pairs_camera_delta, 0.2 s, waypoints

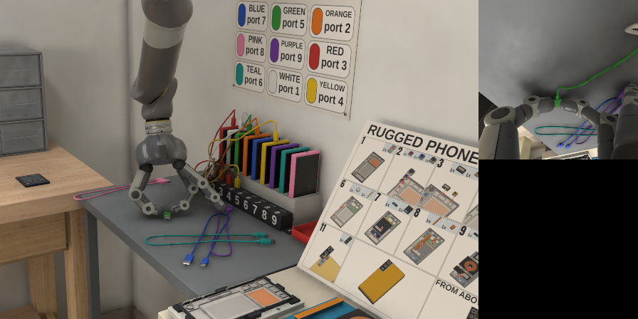R -159 118 1195, 10 99 5, 97 -11 20, 8, tips 0 -18 158, 30 119 162, 0 13 160, -30 116 164. Base. Camera 473, 4 -96 -29

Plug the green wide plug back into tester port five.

position x=+0 y=+2 z=+0 rotation rx=-6.9 ry=+2.2 rz=-2.5 grip=-8 thumb thumb_x=+0 thumb_y=+3 thumb_z=-2 index index_x=+0 index_y=-10 index_z=+7 middle middle_x=+0 middle_y=-4 middle_z=-2 ring ring_x=+0 ring_y=-15 ring_z=+9 | base forward=+0 left=+0 turn_left=+0.0
